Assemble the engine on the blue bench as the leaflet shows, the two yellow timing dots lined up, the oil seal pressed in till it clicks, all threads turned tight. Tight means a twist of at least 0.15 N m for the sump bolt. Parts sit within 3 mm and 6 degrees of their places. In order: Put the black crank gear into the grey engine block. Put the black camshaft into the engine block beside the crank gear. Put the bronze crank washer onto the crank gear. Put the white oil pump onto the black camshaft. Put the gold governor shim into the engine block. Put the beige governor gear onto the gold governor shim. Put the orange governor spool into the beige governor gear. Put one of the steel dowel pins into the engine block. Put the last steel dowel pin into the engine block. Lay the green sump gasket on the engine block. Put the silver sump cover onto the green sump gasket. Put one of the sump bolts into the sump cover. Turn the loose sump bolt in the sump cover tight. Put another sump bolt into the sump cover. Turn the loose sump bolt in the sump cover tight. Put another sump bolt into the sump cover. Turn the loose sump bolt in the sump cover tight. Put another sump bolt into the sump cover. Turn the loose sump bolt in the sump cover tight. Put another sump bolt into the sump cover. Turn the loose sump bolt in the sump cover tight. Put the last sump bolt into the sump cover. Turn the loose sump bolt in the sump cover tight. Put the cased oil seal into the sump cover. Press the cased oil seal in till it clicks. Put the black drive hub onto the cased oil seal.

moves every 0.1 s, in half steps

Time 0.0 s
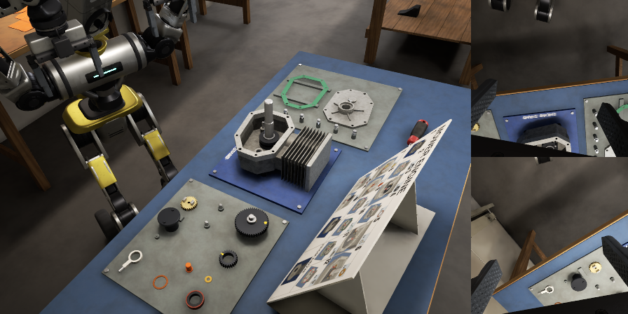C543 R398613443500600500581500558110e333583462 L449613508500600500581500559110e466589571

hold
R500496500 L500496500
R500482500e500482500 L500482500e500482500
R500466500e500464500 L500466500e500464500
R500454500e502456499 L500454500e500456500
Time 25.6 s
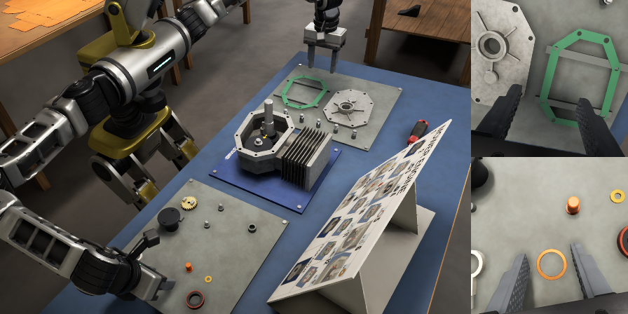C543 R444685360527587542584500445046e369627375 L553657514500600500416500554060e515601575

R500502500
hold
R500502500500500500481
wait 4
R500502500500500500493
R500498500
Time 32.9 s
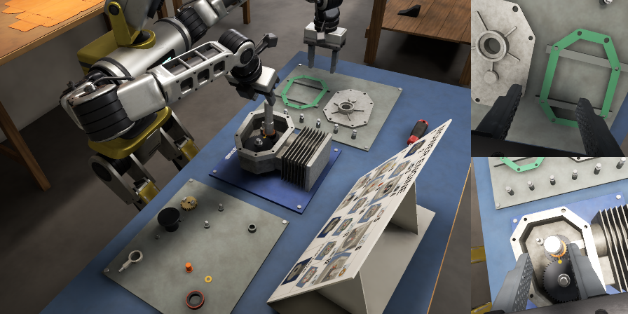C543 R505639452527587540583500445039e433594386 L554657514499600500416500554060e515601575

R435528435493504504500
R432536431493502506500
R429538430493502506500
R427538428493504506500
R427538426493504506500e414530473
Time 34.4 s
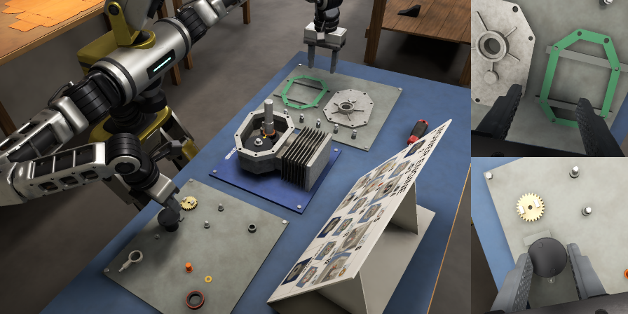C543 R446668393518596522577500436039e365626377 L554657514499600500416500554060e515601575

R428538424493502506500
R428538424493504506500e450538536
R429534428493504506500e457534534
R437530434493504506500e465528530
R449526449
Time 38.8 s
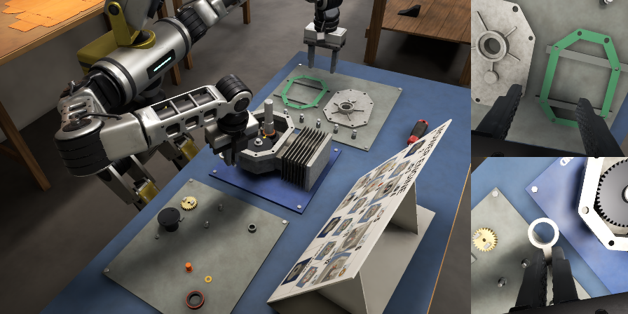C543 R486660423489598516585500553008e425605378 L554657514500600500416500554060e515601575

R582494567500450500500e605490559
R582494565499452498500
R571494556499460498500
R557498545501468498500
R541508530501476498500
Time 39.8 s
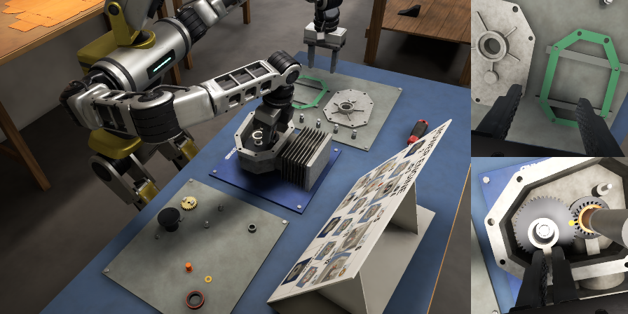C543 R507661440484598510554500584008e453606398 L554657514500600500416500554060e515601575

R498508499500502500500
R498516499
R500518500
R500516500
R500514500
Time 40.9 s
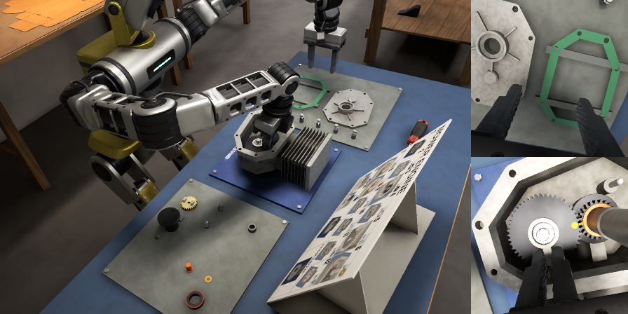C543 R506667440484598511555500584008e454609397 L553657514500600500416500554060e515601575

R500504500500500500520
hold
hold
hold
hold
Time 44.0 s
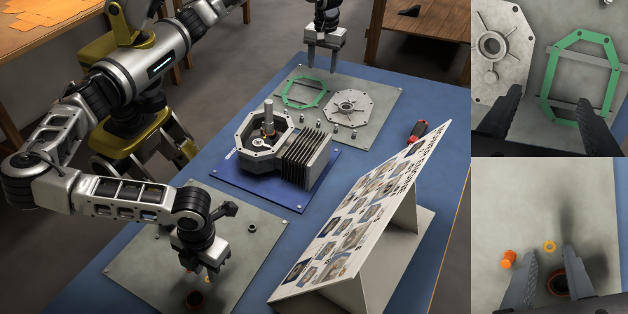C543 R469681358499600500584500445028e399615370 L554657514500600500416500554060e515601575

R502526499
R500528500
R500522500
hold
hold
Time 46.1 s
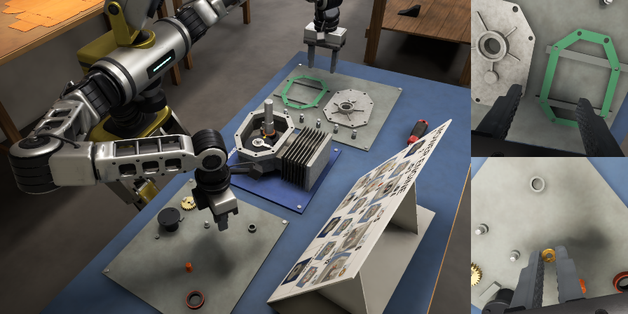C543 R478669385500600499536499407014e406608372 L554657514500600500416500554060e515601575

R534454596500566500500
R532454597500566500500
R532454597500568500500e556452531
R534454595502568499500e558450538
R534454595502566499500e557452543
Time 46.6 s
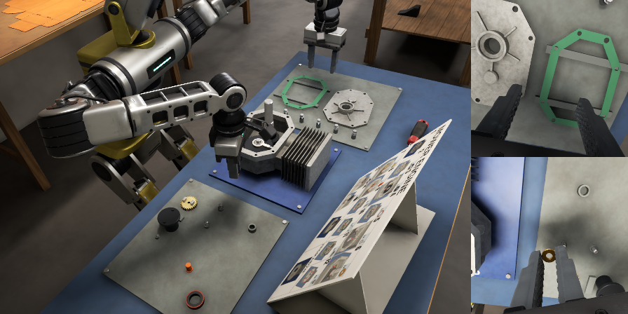C543 R487656411500600499474499403014e421596379 L553657514500600500416500554060e515601575

R534454596500566500500e557454549
R534454596500566500500e554452556
R534454596502566499500
R534454595502568499500
R534454596500568500500
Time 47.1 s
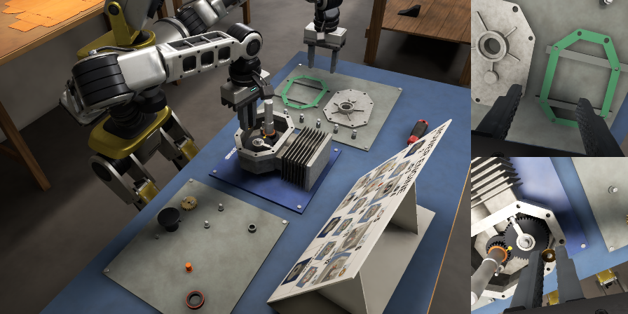C543 R496644437499600500423499437014e435584395 L554657514500600500416500554060e515601575

R534454596499566498500
R532462595499564498500
R531472591500562500500
R527492580500556500500
R523520562502544499500
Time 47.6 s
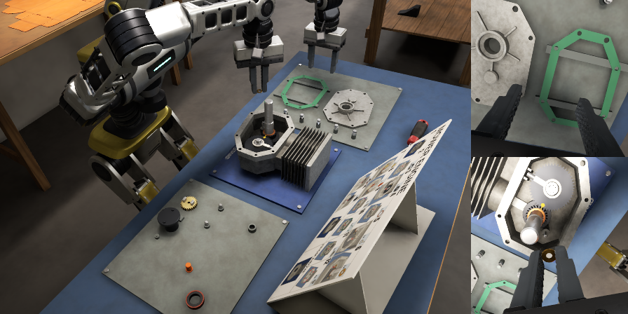C543 R504637461499600499401499488014e446576417 L554657514500600500416500554060e515601575

R515542540501528498500
R507552517500512500500
R501554504500504500500e511510503
R500556500
R498554501
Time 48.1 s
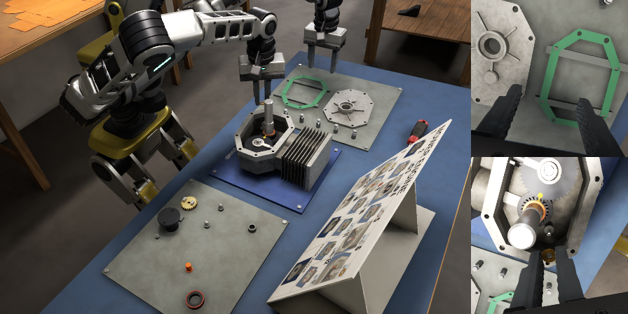C543 R505652465500600499400500497014e451578421 L553657514500600500416500554060e515601575

R500554500
R500552500
R500546500
R500532500
R499514498
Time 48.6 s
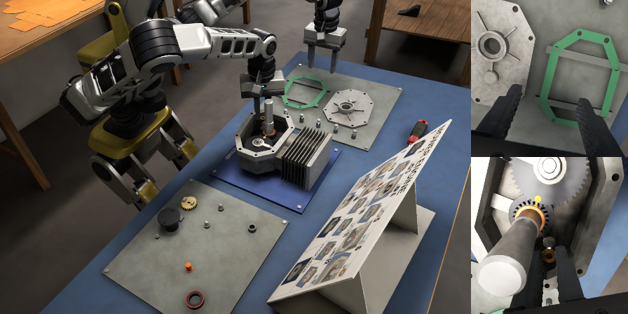C543 R505663465500600500400500497014e454583421 L554657514499600500416500554060e515601575

hold
R500500500
hold
R500504500
R500512500
R500518500
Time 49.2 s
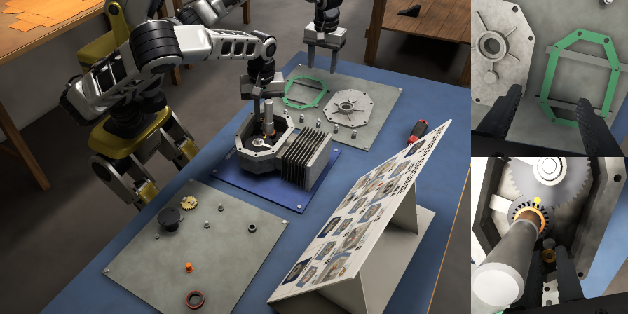C543 R505664465500600500400500497014e455583421 L553657514500600500416500554060e515601575

R500518500
R500520500
R500524500
R500522500
R500518500
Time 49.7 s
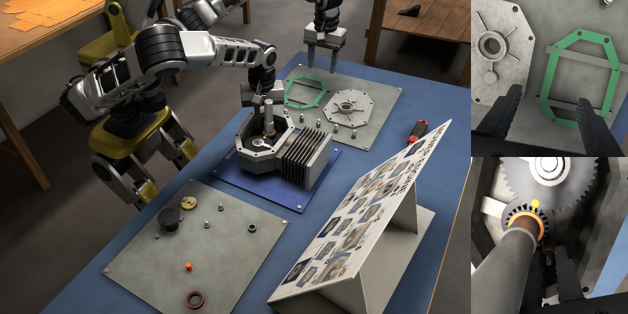C543 R505670465500600500400500497014e456585421 L554657514499600500416500554060e515601575

R500510500
R500504500
hold
hold
R500500500
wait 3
R500500500500500500506
hold
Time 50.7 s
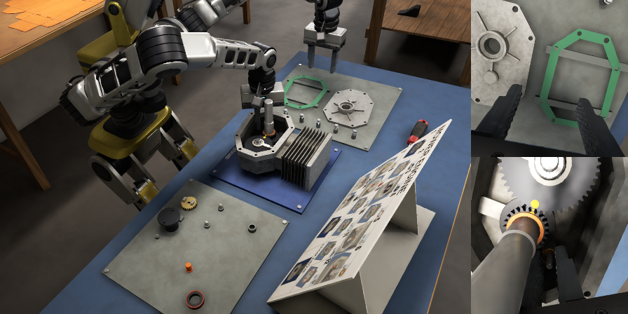C543 R505671465500600500400500497019e457586421 L554657514499600500416500554060e515601575

hold
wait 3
R500492500
R500476500
R499452498500496500500
R493426496500490500500
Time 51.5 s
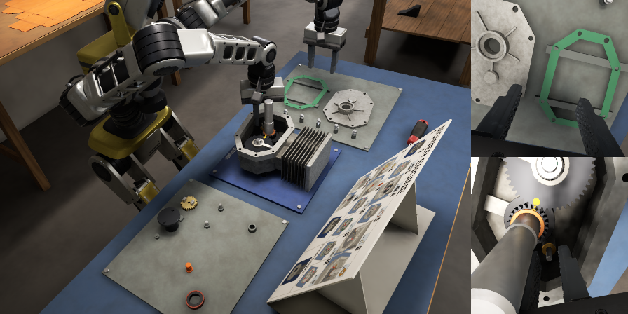C543 R505666465500600500400500496020e455584421 L554657514499600500416500554060e515601575

R476424486498474499500
R444454469493442498500
R422490457491416498500
R418516449491406496500
R421530445490406494500
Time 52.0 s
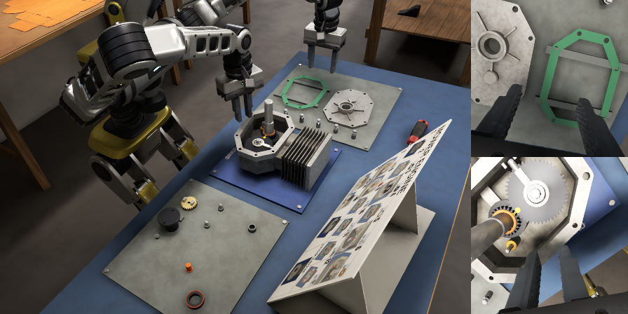C543 R490657456504600495419501442020e443578408 L553657514499600500416500554060e515601575

R428536439492406494500
R435536435494404493500
R444536428495404491500e418542410
R449534425497406490500e402554412
R449532427499406490500e389570418
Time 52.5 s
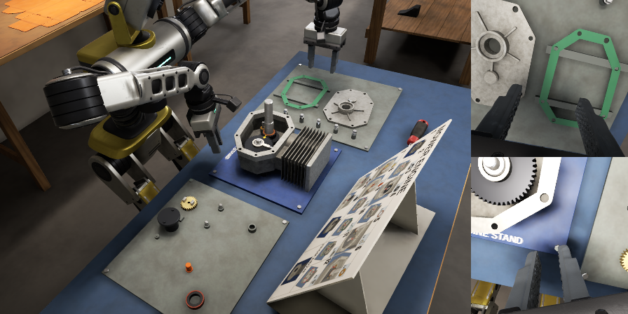C543 R473666437517599499494500400020e422589384 L554657514499600500416500554060e515601575

R450532430502408491500e379588427
R453530434502414491500e380596445
R456530435502420493500e383588465
R457528439504424493500
R458526445505428495500
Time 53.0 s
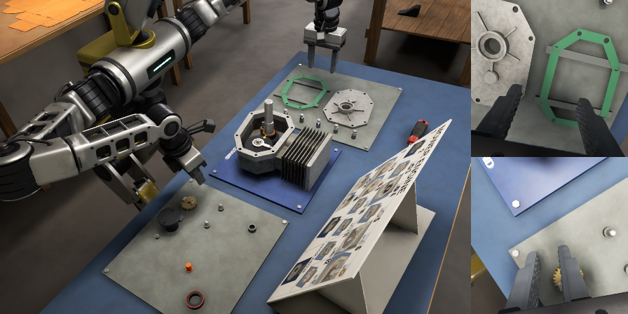C543 R461674420519597517567500425020e390612371 L554657514499600500416500554060e515601575

R466518457503442497500
R478512471503460497500
R488508485501478498500
R496504493500492500500
R499500498
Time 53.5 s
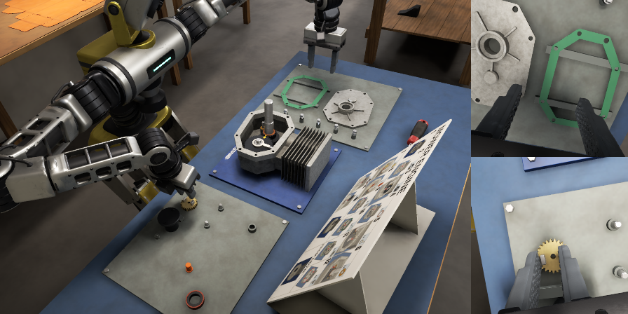C543 R455678412515596526587500451020e380619372 L553657514499600500416500554060e515601575

hold
R500498500500500500522
hold
hold
hold
R501502502
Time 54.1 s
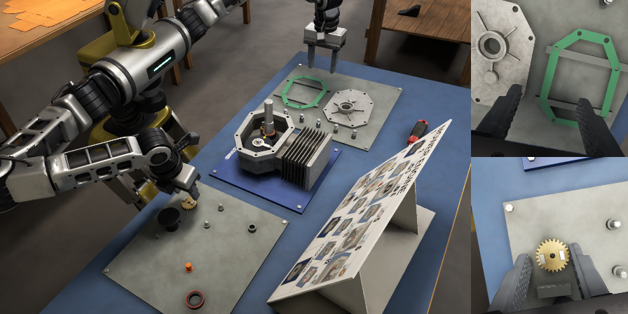C543 R455677412514596526587500451042e380618372 L554657514499600500416500554060e515601575

R502512499
R502524499
R500526500498500501500
R500520500
R500512500
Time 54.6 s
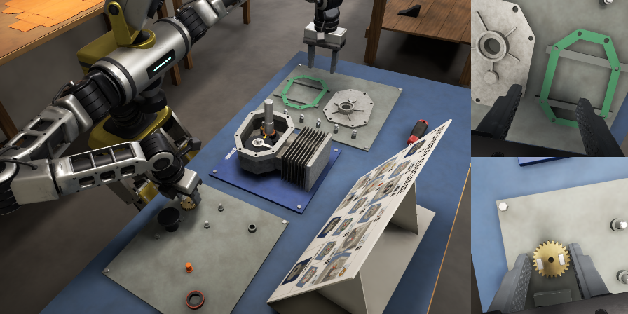C543 R455682412514596525587500451042e382619372 L554657514500600500416500554060e515601575

hold
hold
R500500500500500500460
R500500500500500500460
R500500500500500500463
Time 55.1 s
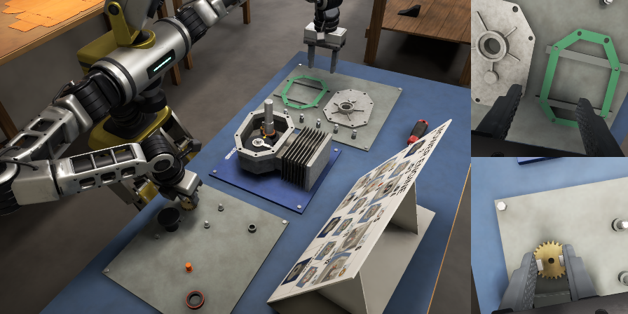C543 R455683412514596525587500451029e382619372 L554657514500600500416500554060e515601575

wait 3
R500498500
R500484500
R502464501
R509440512500508500500
R517422526500520500500e519464501
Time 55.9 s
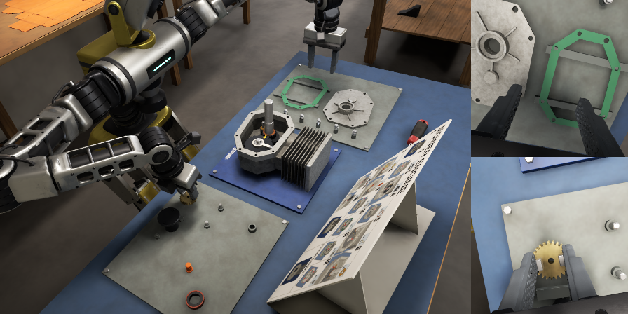C543 R456675413515596524586500449029e382618372 L553657514500600500416500554060e515601575

R530422544500534500500e542448501
R543434561500546500500e565436503
R552452571502554499500e584430511
R555468574502558499500e594426520
R556478576502560499500e602424533
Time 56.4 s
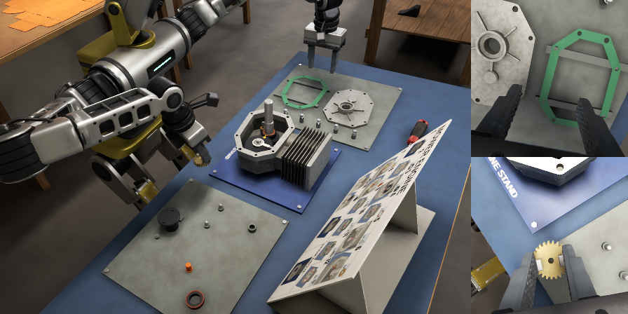C543 R468660430523596516557500418029e400600374 L554657514500600500416500554060e515601575

R554484577500560500500
R555486574499562498500
R556488572501562498500
R561488566502560499500e592442587
R568488561500560500500
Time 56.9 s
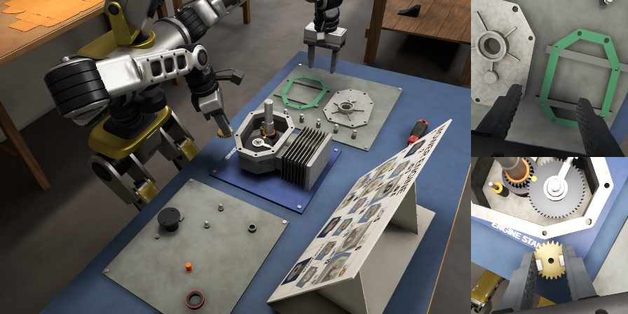C543 R483656449528596501503500400029e428581393 L553657514500600500416500554060e515601575

R575488555499560498500
R577488548501558498500
R575494540502554499500
R569506533500548500500
R550520524499534498500
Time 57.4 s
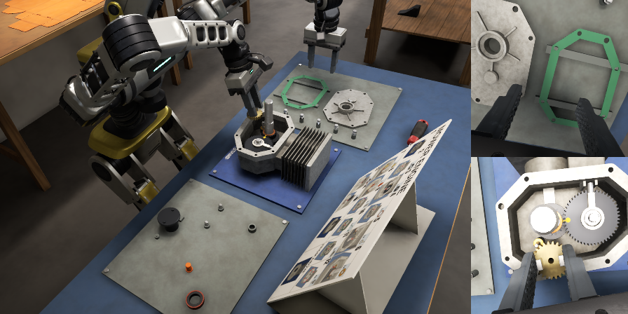C543 R503654462524596486453499412029e447577416 L554657514500600500416500554060e515601575

R526528514499518498500
R510522506502508499500
R502510499500502500500
R501500498
hold
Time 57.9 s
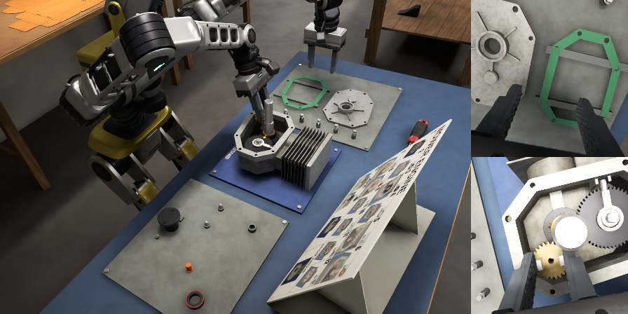C543 R507659464524596484445500416029e451579421 L554657514500600500416500554060e515601575

R500500500
R498508501
R498518501
R500520500
R501518502
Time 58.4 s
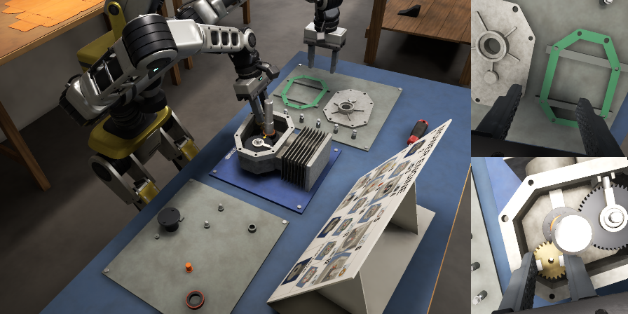C543 R507662464524596484445500416029e452580421 L554657514499600500416500554060e515601575

R500520500
R500524500
R500522500
R500516500
R500508500
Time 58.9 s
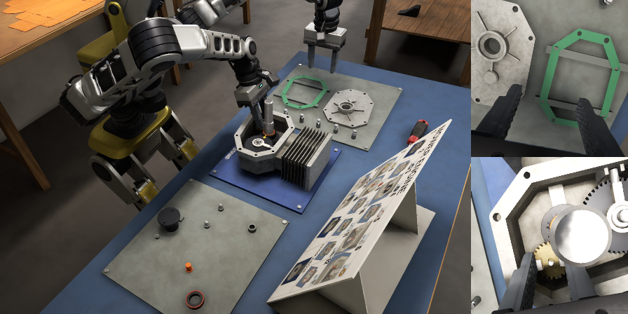C543 R507667464524596484445500416029e454582421 L554657514499600500416500554060e515601575

R500504500
hold
hold
R500502500502500499510
R500502500502500499505
R500500500500500500500
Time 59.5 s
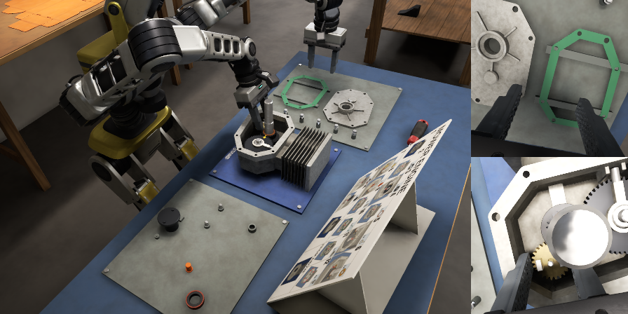C543 R507667464524596485445500416034e454582421 L554657514499600500416500554060e515601575

hold
R500500500
hold
R499494498
R498474499
R492456492
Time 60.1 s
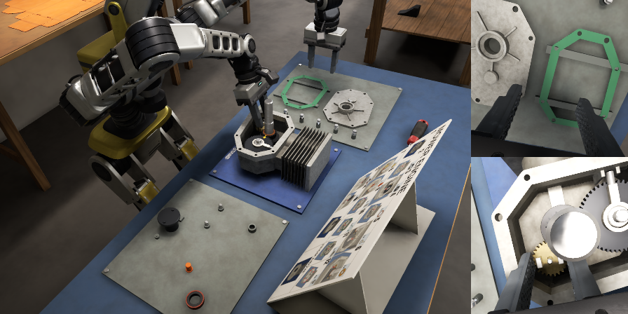C543 R506664463524596484445500416034e453581421 L554657514499600500416500554060e515601575

R479442475
R461448455e444466459
R446472436499500498500e436472447
R436500424
R437516418
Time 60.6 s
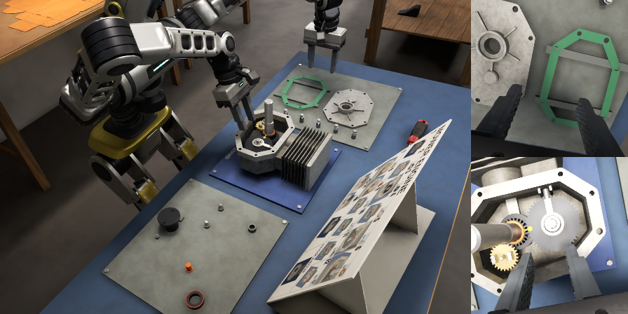C543 R493656448525595484446501416034e439575408 L554657514499600500416500554060e515601575

R440522417498500501500
R444524414
R449524410498500499500e428518439
R456524406e424524442
R463524406e424552431
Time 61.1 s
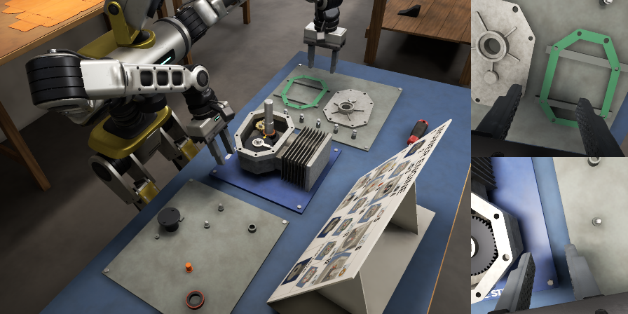C543 R480662423527595484446501416034e419579390 L553657514499600500416500554060e515601575

R465524406e421584422
R464526404498502501500e416598427
R465524402498502499500e411594445
R467524401498500499500e407586463
R467524401498500499500e411586478
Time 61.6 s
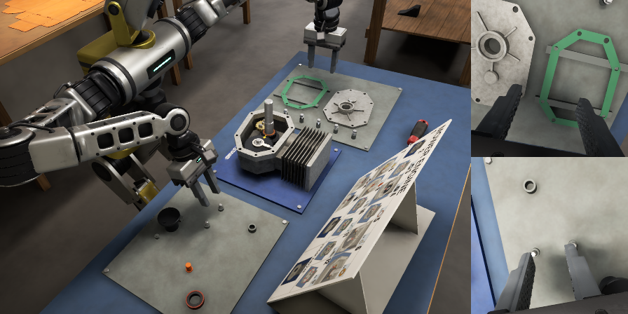C543 R470669397527595483446501416034e395603373 L554657514499600500416500554060e515601575

R465524402
R466524404
R466522405498500499500
R469522409
R473520420
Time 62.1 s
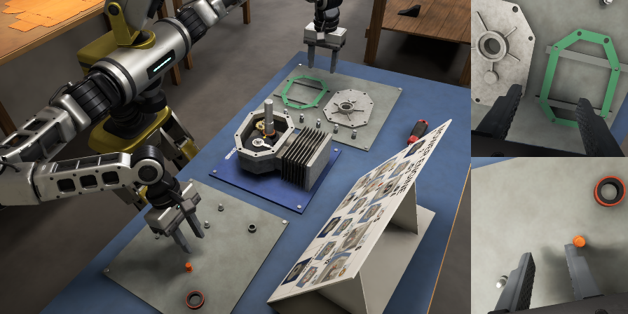C543 R461676371528594482446500416034e375620373 L553657514499600500416500554060e515601575

R478514440
R486508462
R495504483
hold
hold
hold
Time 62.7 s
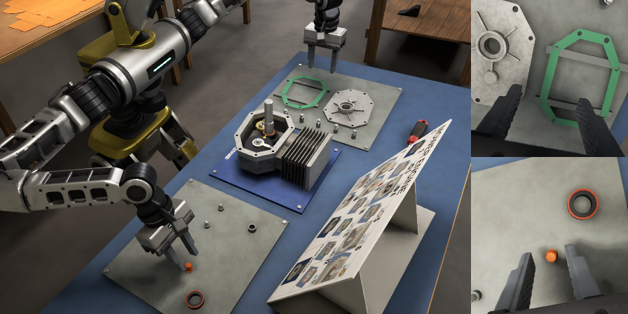C543 R459677364528594482446500416034e372623374 L554657514499600500416500554060e515601575

R500512500499502498494
R500526500
R499528502
R501520502
R500510500
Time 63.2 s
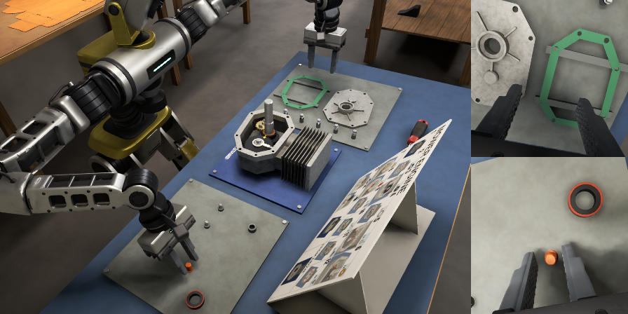C543 R459682365529594481445500417028e371623374 L554657514500600500416500554060e515601575

hold
hold
R500500500
R500500500498500501472
hold
